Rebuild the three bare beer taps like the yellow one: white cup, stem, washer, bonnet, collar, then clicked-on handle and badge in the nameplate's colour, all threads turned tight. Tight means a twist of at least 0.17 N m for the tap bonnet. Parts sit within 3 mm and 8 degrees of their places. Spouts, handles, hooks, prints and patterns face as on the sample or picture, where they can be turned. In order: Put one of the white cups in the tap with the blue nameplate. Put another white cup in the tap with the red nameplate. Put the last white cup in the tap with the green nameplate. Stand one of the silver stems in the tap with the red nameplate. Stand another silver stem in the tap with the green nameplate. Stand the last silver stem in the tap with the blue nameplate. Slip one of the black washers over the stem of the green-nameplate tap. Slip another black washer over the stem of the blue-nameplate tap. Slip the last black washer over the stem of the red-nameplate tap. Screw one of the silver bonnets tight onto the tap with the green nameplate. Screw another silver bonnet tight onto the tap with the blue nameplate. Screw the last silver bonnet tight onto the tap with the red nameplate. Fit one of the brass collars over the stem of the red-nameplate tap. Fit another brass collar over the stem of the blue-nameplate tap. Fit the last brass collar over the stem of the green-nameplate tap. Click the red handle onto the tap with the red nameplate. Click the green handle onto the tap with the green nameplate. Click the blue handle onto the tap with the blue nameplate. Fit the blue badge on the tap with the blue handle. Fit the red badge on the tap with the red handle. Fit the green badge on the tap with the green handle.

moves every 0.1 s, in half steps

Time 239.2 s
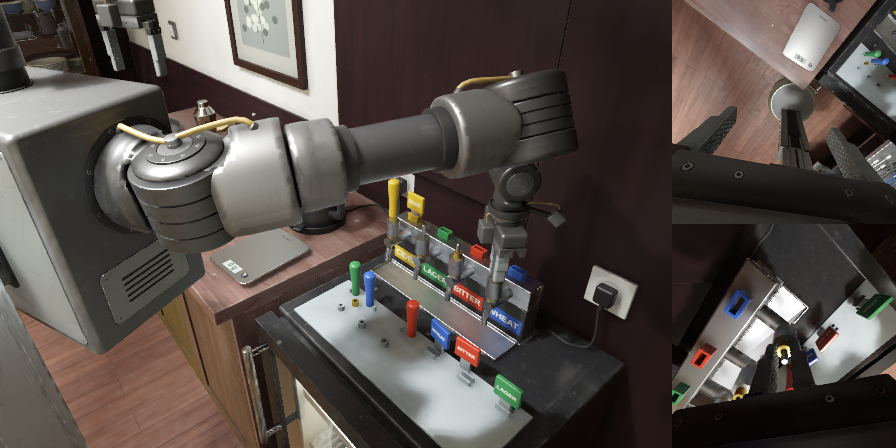C532 R572648432500600500499500400015e552550381 L404555483500600500586500449110e342466455

hold
hold
R502502501
hold
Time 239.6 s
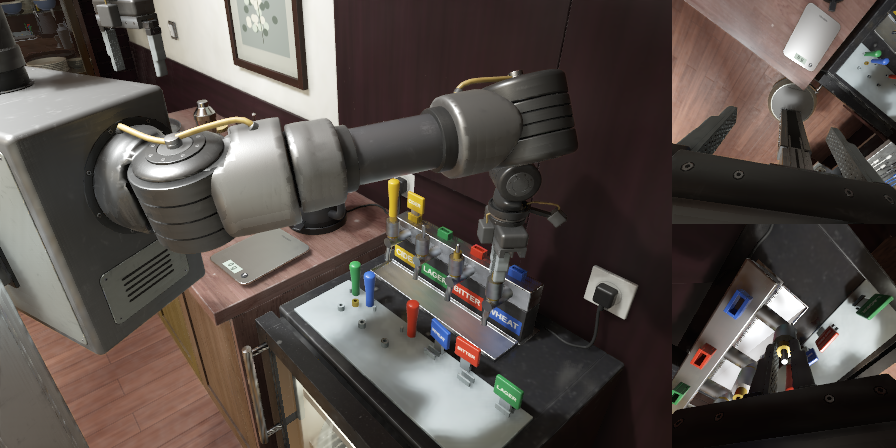C532 R572648432500600500499500400015e552550381 L404555483500600500586500449110e342466455

hold
hold
R500500500
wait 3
R500500500500500500515
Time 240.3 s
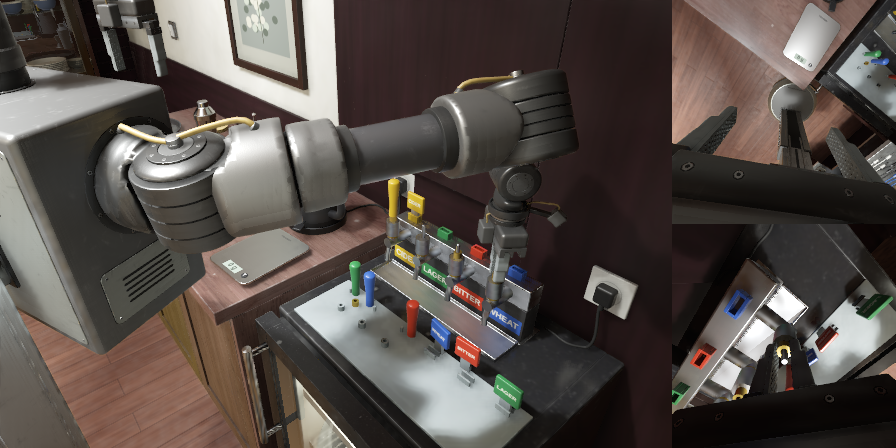C532 R572648432500600500499500400015e552550381 L404555483500600500586500449110e342466455

hold
hold
hold
hold
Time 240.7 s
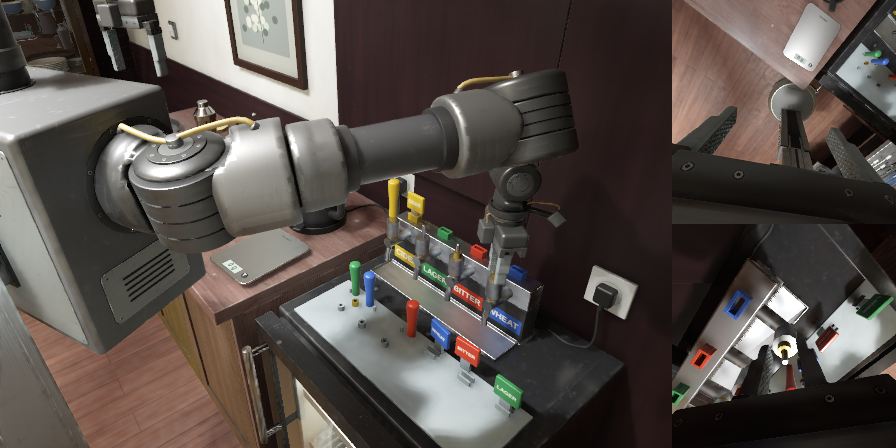C532 R572648432500600500499500400030e552550381 L404555483500600500586500449110e342466455

R500488500
R498468499
R486452504
R470446513501498498500
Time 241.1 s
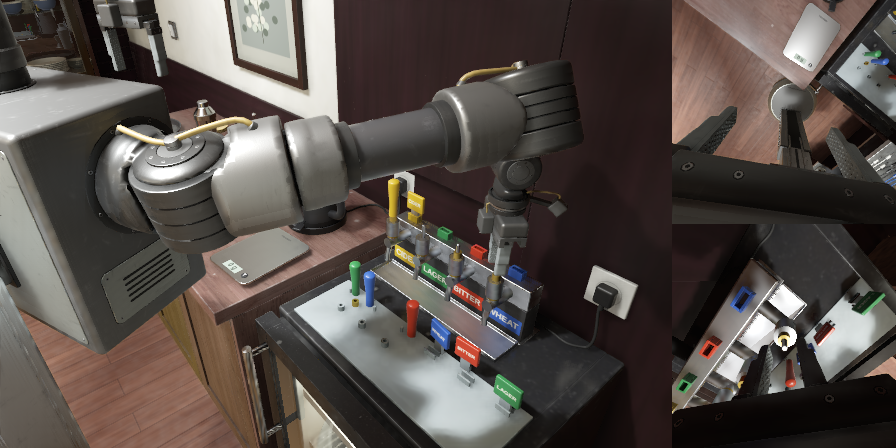C532 R570641433500600500499500400030e552547380 L404555483500600500586500449110e342466455

R445458524500494496500
R424480532499490495500
R404502542501484491500
R394516547500480488500
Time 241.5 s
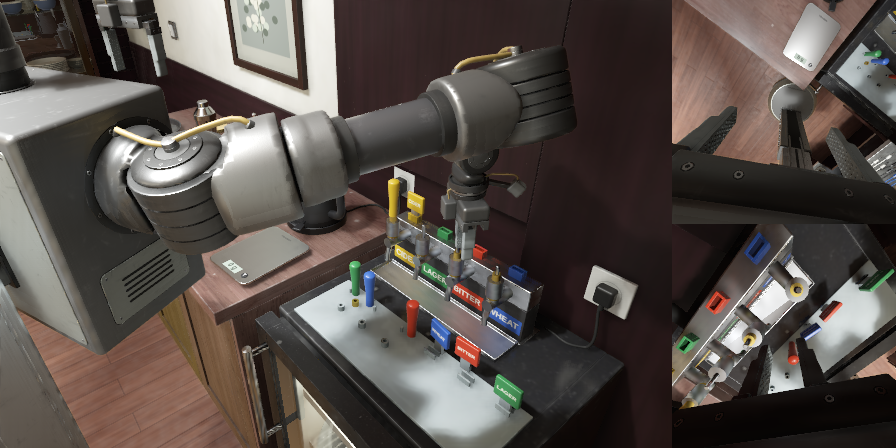C532 R554638440506600501508500400030e551543383 L404555483500600500586500449110e342466455

R389524549501476487500
R389524549502474485500
R389524549504472486500
R389524549505470484500
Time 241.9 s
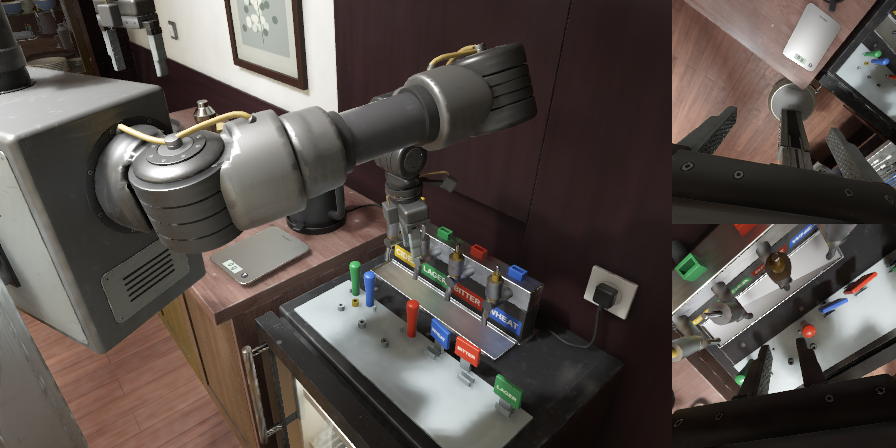C532 R530643450516599504527500404030e546546398 L404555483500600500586500449110e342466455

R391526548505472484500e449512596
R400526546506474485500e441508595
R414534541507476488500e443522583
R430544533506478490500e448536569
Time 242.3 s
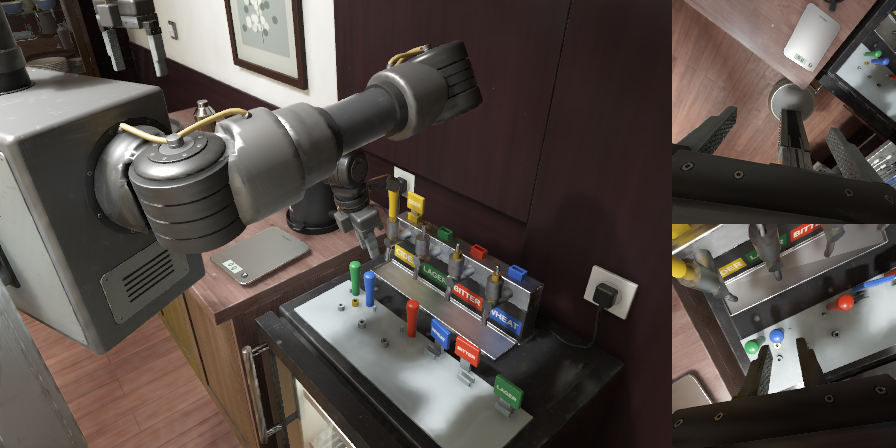C532 R511649460525596512544500410030e534549418 L404555483500600500586500449110e342467455

R447560525505482491500
R463576516505482491500
R480590511505484491500e479582520
R492600507506484494500e485586505
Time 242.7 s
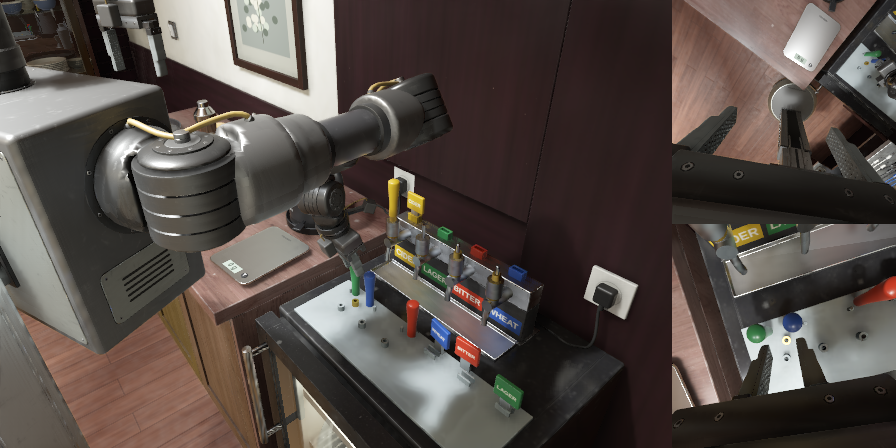C532 R503666463529594519555500417030e527562426 L404555483500600500586500449110e342466455

R498596503506486494500e492576498
R502574501
R501546498501496498500
hold
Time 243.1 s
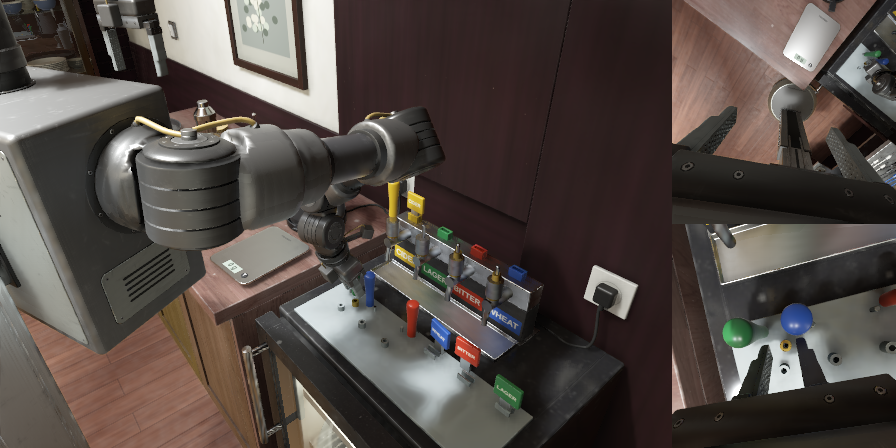C532 R504679463530593522560500420030e525574426 L404555483500600500586500449110e342466455

R500502500
hold
hold
R500510500
R500528500
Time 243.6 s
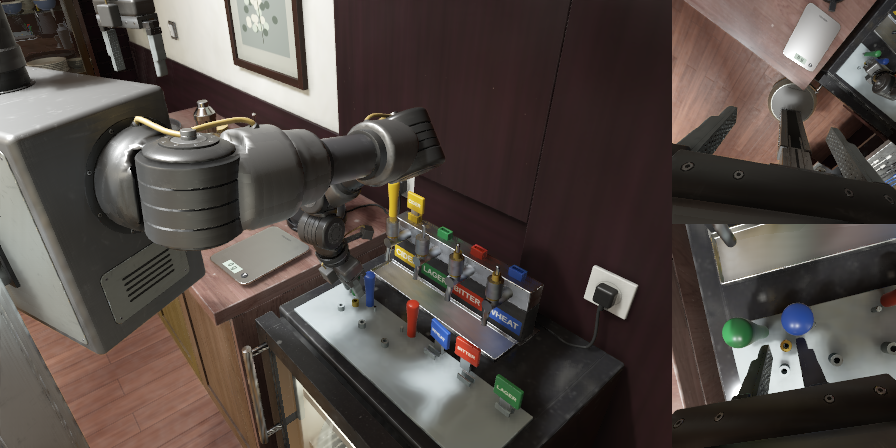C532 R504680464530593522560500420030e525575426 L404555483500600500586500449110e342466455

R500536500
R500532500
R500526500
R498518499
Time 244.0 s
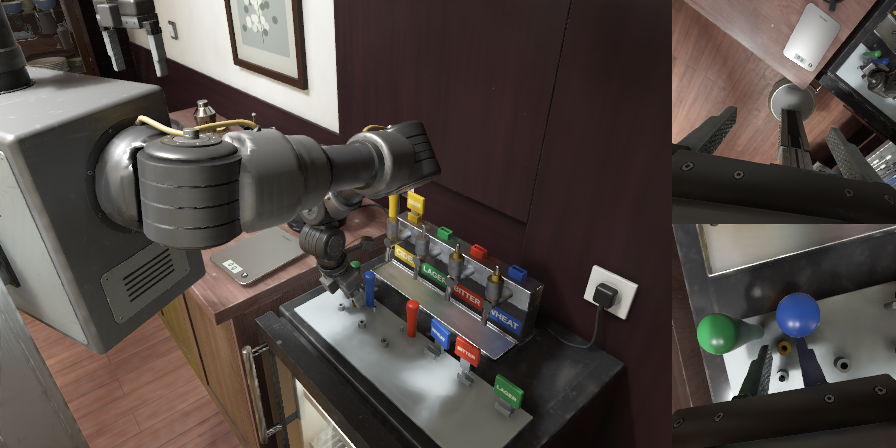C532 R504687464530593522560500420030e523580426 L404555483500600500586500449110e342466455

R498510499
hold
hold
R500500500502500501481
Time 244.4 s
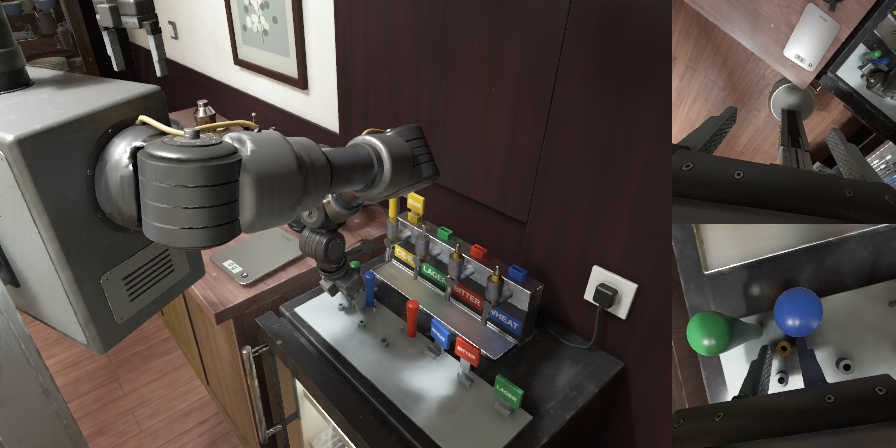C532 R503688463530593522560500420030e523581426 L404555483500600500586500449110e342466455

hold
R500500500500500500500
hold
R500498500
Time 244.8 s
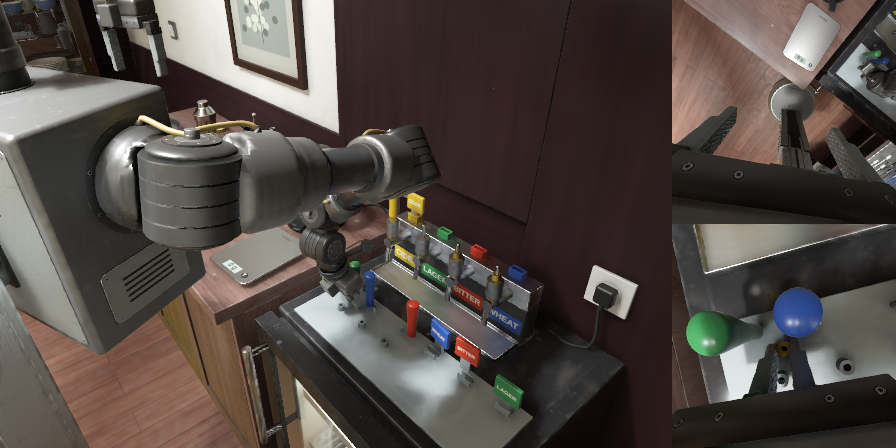C532 R504688463530593522560500420015e523581425 L404555483500600500586500449110e342466455

R500486500
R500466500
R500438500
R501410498e512430507
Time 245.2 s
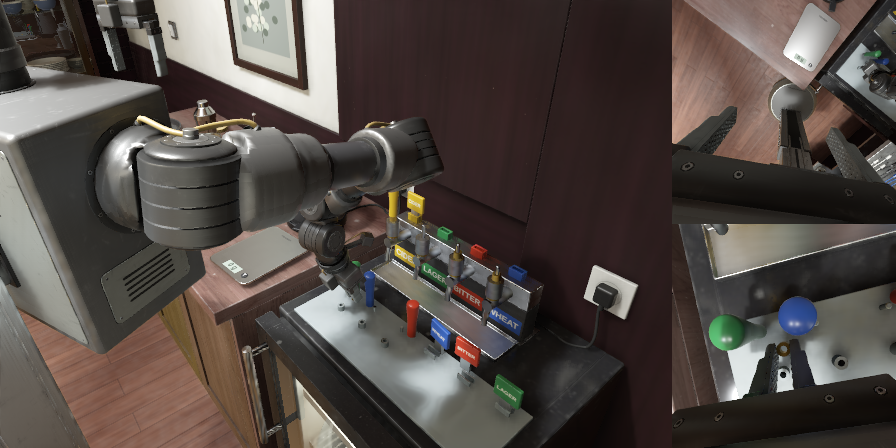C532 R503681464530593523560500420015e525577425 L404555483500600500586500449110e342466455

R503390499
R503382502
R511382502
R519382504
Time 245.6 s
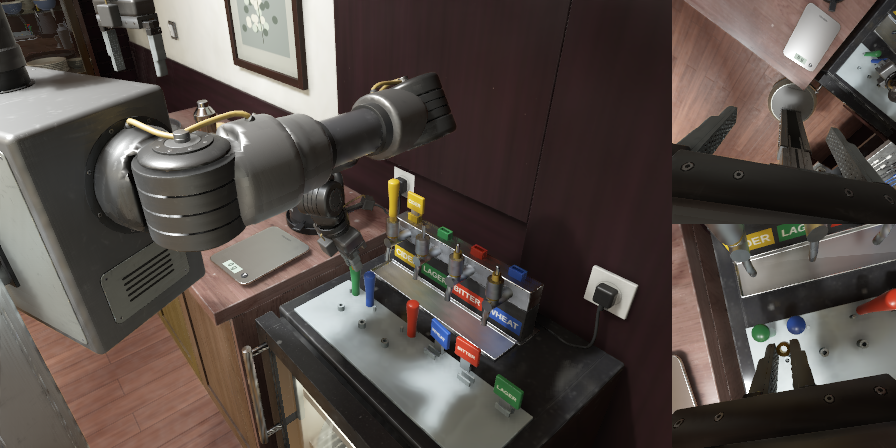C532 R504658464530593523560501420015e528559425 L404555483500600500586500449110e342466455

R529392505
R535412507e519428472
R548432509
R562448513
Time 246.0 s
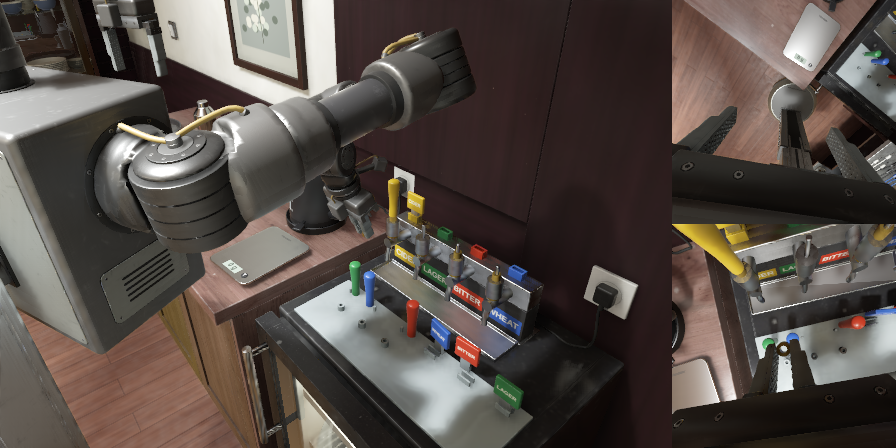C532 R512639465530593522560500420015e533544419 L404555483500600500586500449110e342466455

R580464518
R595480520
R603494522
R601502521
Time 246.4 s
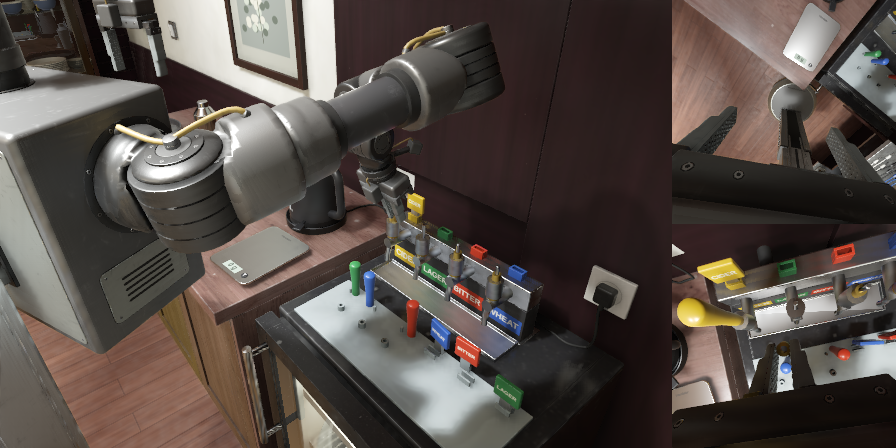C532 R530634469529593522560500420015e540542409 L404555483500600500586500449110e342466455

R581510516501500498500
R551514511
R522514506
R506508501
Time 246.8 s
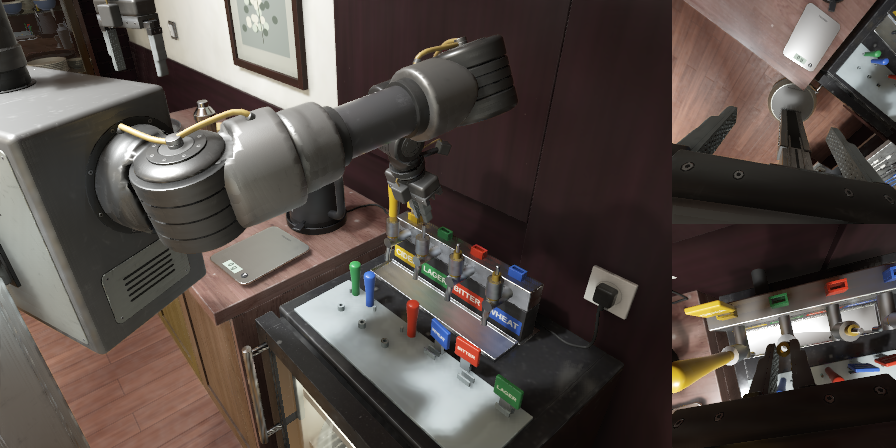C532 R543636472530593522560500420015e542545406 L404555483500600500586500449110e342466455

hold
hold
R500498500
R500502500
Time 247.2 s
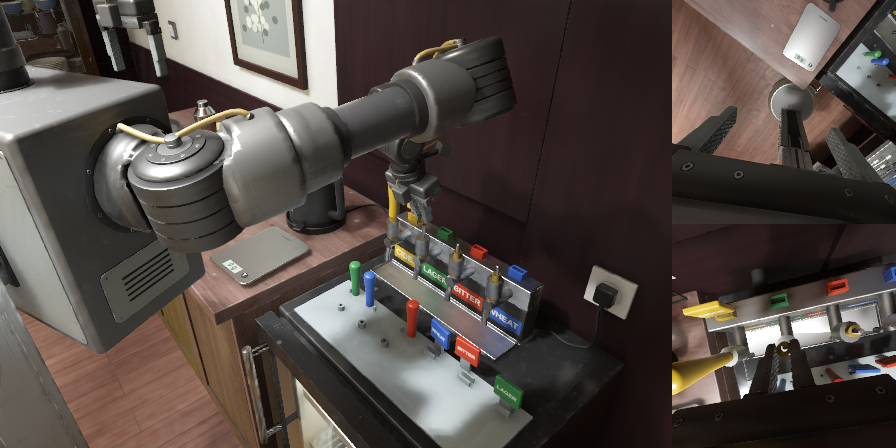C532 R543637472530593522560500420015e542545406 L404555483500600500586500449110e342466455

R500506500
R500510500e498500503
R500510500
R500510500
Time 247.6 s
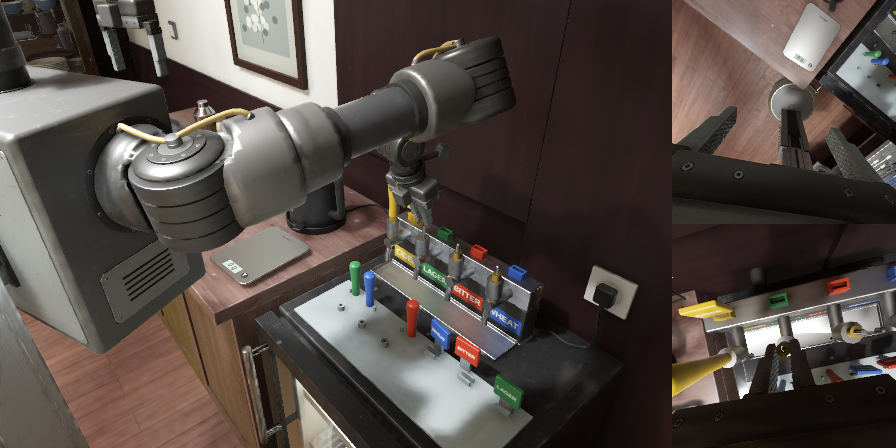C532 R543638472530593522560500420015e542545406 L404555483500600500586500449110e342466455

R498510499
R498510499
R500510500
R500512500
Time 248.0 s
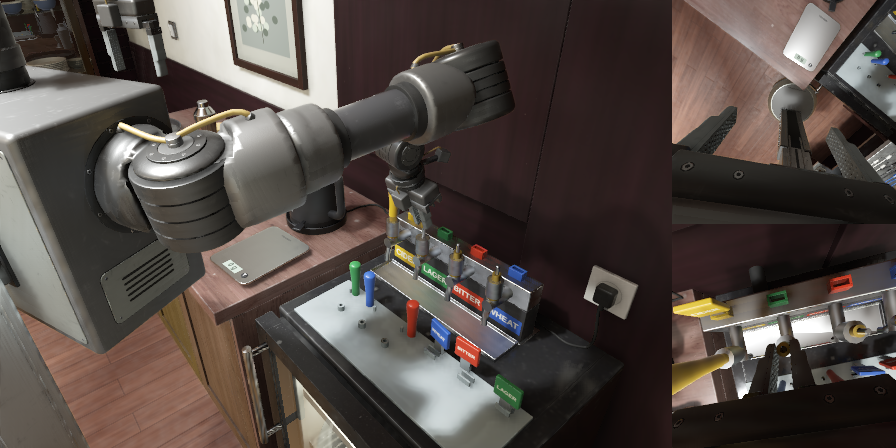C532 R543641472530593522560500420015e542547407 L404555483500600500586500449110e342466455

R500512500
R500510500
R500510500
R500510500
